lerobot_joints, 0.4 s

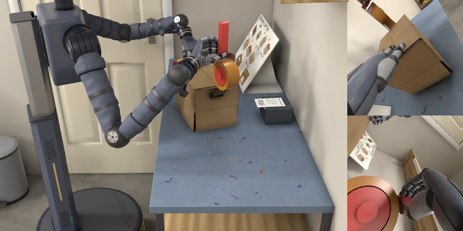R joints 6 29 32 119 93 -53 -116, 534 -371 347, 100 -7 1, 6 96 27, 17, tips 9 24 124, 21 54 123, 5 59 125, -12 63 122, -27 64 110. L joints 60 19 -53 79 90 -70 -52, 565 -24 157, 8 -22 -97, 9 97 -21, 29, tips 55 -104 74, 27 -144 96, 5 -153 101, -18 -145 97, -39 -123 85. Torso joints 735. Base. Camera -129 -1658 889, 30 82 -49, 93 -36 -4
{"right_j1.pos": 6.2, "right_j2.pos": 29.4, "right_j3.pos": 32.1, "right_j4.pos": 118.9, "right_j5.pos": 93.3, "right_j6.pos": -53.4, "right_j7.pos": -115.9, "right_grip.pos": 18, "right_thumb_x.pos": 9.1, "right_thumb_y.pos": 24.2, "right_thumb_z.pos": 124.5, "right_index_x.pos": 20.9, "right_index_y.pos": 53.9, "right_index_z.pos": 123.1, "right_middle_x.pos": 4.9, "right_middle_y.pos": 59.1, "right_middle_z.pos": 124.8, "right_ring_x.pos": -12.3, "right_ring_y.pos": 63.0, "right_ring_z.pos": 121.9, "right_little_x.pos": -27.4, "right_little_y.pos": 64.4, "right_little_z.pos": 109.8, "left_j1.pos": 60.1, "left_j2.pos": 19.4, "left_j3.pos": -53.2, "left_j4.pos": 78.7, "left_j5.pos": 90.3, "left_j6.pos": -70.5, "left_j7.pos": -52.5, "left_grip.pos": 31, "left_thumb_x.pos": 55.4, "left_thumb_y.pos": -104.1, "left_thumb_z.pos": 74.3, "left_index_x.pos": 26.9, "left_index_y.pos": -143.7, "left_index_z.pos": 96.3, "left_middle_x.pos": 4.6, "left_middle_y.pos": -153.5, "left_middle_z.pos": 101.3, "left_ring_x.pos": -17.8, "left_ring_y.pos": -145.1, "left_ring_z.pos": 97.4, "left_little_x.pos": -39.5, "left_little_y.pos": -123.1, "left_little_z.pos": 84.8, "t1.pos": 735.1, "forward.pos": 0.0, "left.pos": 0.0, "turn_left.pos": 0.0}

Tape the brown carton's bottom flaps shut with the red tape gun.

{"right_j1.pos": 9.9, "right_j2.pos": 33.5, "right_j3.pos": 28.6, "right_j4.pos": 121.5, "right_j5.pos": 87.5, "right_j6.pos": -54.0, "right_j7.pos": -110.1, "right_grip.pos": 3, "right_thumb_x.pos": 25.0, "right_thumb_y.pos": 61.1, "right_thumb_z.pos": 110.5, "right_index_x.pos": 20.7, "right_index_y.pos": 51.4, "right_index_z.pos": 122.1, "right_middle_x.pos": 4.3, "right_middle_y.pos": 56.3, "right_middle_z.pos": 124.5, "right_ring_x.pos": -12.3, "right_ring_y.pos": 58.5, "right_ring_z.pos": 120.7, "right_little_x.pos": -30.4, "right_little_y.pos": 56.4, "right_little_z.pos": 108.8, "left_j1.pos": 60.8, "left_j2.pos": 19.0, "left_j3.pos": -54.6, "left_j4.pos": 78.0, "left_j5.pos": 88.9, "left_j6.pos": -71.3, "left_j7.pos": -51.5, "left_grip.pos": 15, "left_thumb_x.pos": 55.4, "left_thumb_y.pos": -104.3, "left_thumb_z.pos": 74.5, "left_index_x.pos": 26.9, "left_index_y.pos": -140.5, "left_index_z.pos": 99.9, "left_middle_x.pos": 4.6, "left_middle_y.pos": -142.5, "left_middle_z.pos": 111.4, "left_ring_x.pos": -17.5, "left_ring_y.pos": -145.3, "left_ring_z.pos": 97.2, "left_little_x.pos": -39.4, "left_little_y.pos": -123.1, "left_little_z.pos": 84.7, "t1.pos": 734.0, "forward.pos": 0.0, "left.pos": 0.0, "turn_left.pos": 0.0}
